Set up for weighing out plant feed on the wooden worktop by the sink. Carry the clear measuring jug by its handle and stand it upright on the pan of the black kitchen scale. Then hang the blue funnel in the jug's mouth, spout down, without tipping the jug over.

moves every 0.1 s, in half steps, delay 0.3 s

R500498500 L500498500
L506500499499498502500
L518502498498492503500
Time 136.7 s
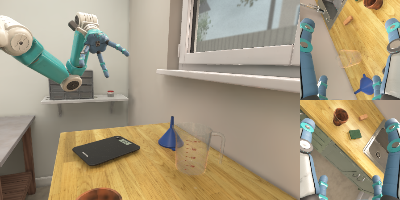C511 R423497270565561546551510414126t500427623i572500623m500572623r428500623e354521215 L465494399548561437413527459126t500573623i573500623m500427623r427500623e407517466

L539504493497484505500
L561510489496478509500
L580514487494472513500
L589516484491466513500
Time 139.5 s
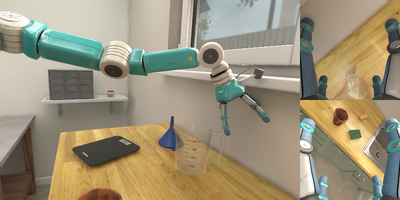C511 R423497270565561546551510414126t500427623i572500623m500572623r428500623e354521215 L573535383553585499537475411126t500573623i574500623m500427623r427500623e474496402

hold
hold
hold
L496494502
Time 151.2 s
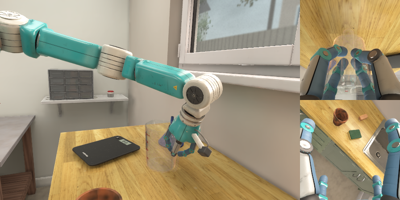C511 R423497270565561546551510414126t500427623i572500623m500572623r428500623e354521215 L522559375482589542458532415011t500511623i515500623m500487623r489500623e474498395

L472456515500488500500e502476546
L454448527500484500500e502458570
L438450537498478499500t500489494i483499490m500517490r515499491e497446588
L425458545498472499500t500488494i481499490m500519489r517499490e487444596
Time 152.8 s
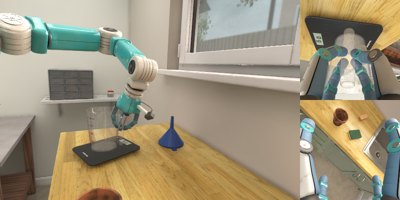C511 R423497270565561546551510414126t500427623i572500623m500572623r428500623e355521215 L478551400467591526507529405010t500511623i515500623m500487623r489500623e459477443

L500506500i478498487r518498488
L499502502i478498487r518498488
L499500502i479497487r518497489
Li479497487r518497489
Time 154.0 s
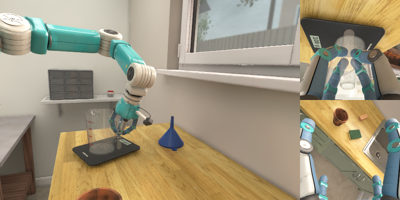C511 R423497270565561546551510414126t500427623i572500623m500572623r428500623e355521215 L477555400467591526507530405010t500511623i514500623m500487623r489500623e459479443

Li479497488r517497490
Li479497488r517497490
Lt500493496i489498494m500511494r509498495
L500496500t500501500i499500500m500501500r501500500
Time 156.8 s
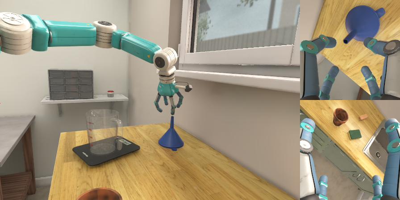C511 R423497270565561546551510414126t500427623i572500623m500572623r428500623e354521215 L525545440519592535526530408061t500537623i537500623m500462623r462500623e453471449

hold
hold
L502502501t500494500i495500500m500505500r505500500
L505512503
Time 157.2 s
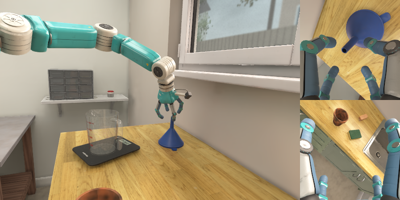C511 R423497270565561546551510414126t500427623i572500623m500572623r428500623e354521215 L525549441521591536527530409061t500537623i537500623m500462623r462500623e453472449

L505524506501500498500r505500500
L508532510t500494500i495500500m500505500r505500500
L508538513t500494500i495500500m500505500r505500500
L507536515t500494500i495500500r505500500
L506526512t500494500i495500500m500505500r505500500
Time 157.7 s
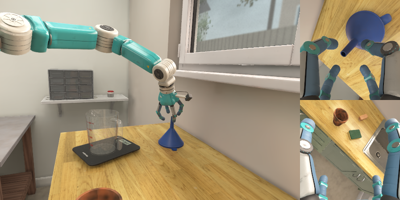C511 R423497270565561546551510414126t500427623i572500623m500572623r428500623e354521215 L526551442522591536527530409052t500532623i533500623m500467623r466500623e454474449

L503514507t500494500i495500500m500505500r505500500
L500506503t500494500i495500500r505500500
Lt500494500i495500500m500505500r505500500
Lt500494500i495500500m500505500r505500500
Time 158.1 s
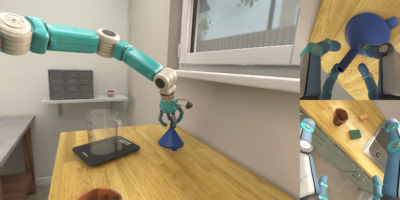C511 R423497270565561546551510414126t500427623i572500623m500572623r428500623e354521215 L528559444522591537527530409040t500525623i528500623m500471623r472500623e456479447

Lt500494500i495500500m500505500r505500500
Lt500494500i495500500m500505500r505500500
L499496502t500494500i495500500m500505500r505500500
Lt500494500i495500500m500505500r505500500
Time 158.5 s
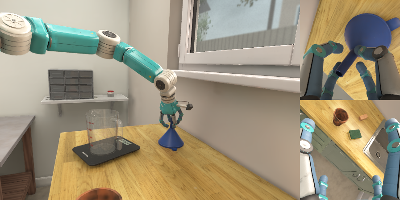C511 R423497270565561546551510414126t500427623i572500623m500572623r428500623e354521215 L528560445522590537528530409028t500518624i523500623m500477623r477500623e456480447

Lt500494500i495500500m500505500r505500500
L500494500t500499499i495500500m500501500r505500500
L500488500i495500500m500500499r506500500
L497480500i495500500r501500500
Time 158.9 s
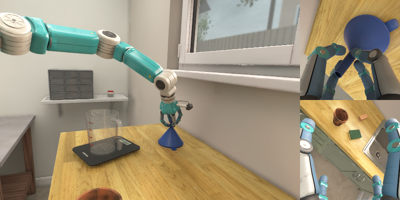C511 R423497270565561546551510414126t500427623i572500623m500572623r428500623e354521215 L528560445522590537528530409017t500511624i517500623m500481623r482500623e456479447

L497474500i494500500r500500499
L499476502t500496498i495500497m500507497r507500496
L499480502t500492497i491500494m500512496r513500494
L500488500t500494498i493500495m500510497r511500496
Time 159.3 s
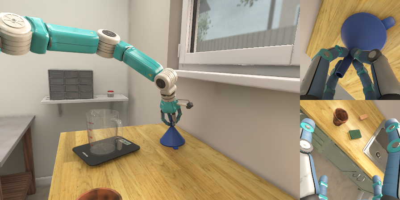C511 R423497270565561546551510414126t500427623i572500623m500572623r428500623e354521215 L528558445522590537528530409017t500511623i513500624m500481623r485500625e455478448

Lt500494497i492500495m500510496r511500495
Lm500511496r511500495
Lm500511495
L497498500
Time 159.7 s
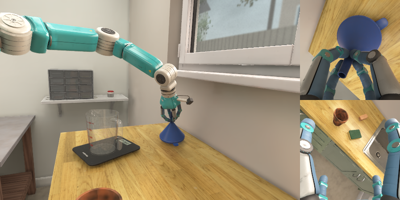C511 R423497270565561546551510414126t500427623i572500623m500572623r428500623e354521215 L529555445522590537528530409013t500509623i511500623m500482623r486500624e455476448

L492496504501496498500
L488494511507490497500
L477492518511484498500
L470490523515476496500
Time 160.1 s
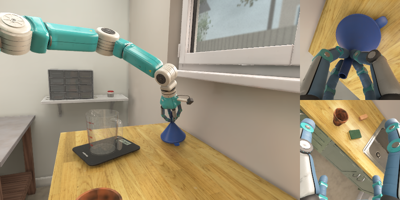C511 R423497270565561546551510414126t500427623i572500623m500572623r428500623e354521215 L529555445522590537528530409013t500509623i511500622m500482623r486500624e455477448

L463488528518472495500i493500497r512500494
L459490530521470495500
L458492532522468496500
L459494535522466496500
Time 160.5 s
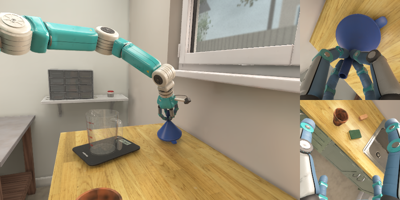C511 R423497270565561546551510414126t500427623i572500623m500572623r428500623e354521215 L524554448519587545539536415013t500509623i511500622m500482623r486500624e454475449

L460494533522468496500
L458496532522468496500
L460496533522468496500
L459498535522468496500
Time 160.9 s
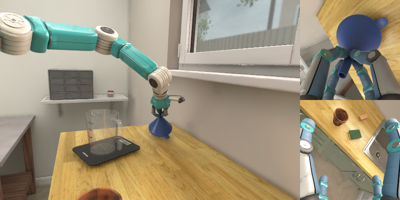C511 R423497270565561546551510414126t500427623i572500623m500572623r428500623e354521215 L515552455509578562558546433013t500509623i512500623m500482623r486500624e453475449

L460500536522468496500i493500497m501511495
L460500536522468496500m501511495
L459502535521468495500m501511495
L459504535521468495500m502511495
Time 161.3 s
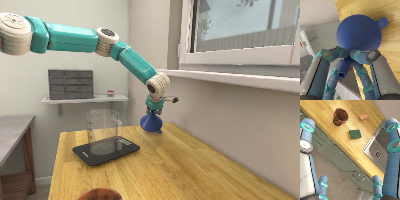C511 R423497270565561546551510414126t500427623i572500623m500572623r428500623e354521215 L505552464492565575574554461013t500509623i512500623m500482623r486500624e454478449

L460506533522468496500m502511495
L462510530522468496500m502511495
L468516521518470495500m502511495
L476522510515474496500m502512495
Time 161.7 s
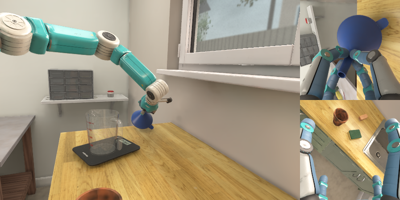C511 R423497270565561546551510414126t500427623i572500623m500572623r428500623e354521215 L497552470477555580582556485013t500509623i512500623m500482623r486500624e454481449

L491528489507480493500m502512495
L506534470497486490500m502512495
L517542458487494491500m502512495
L521548456482500490500m502511495r511500495
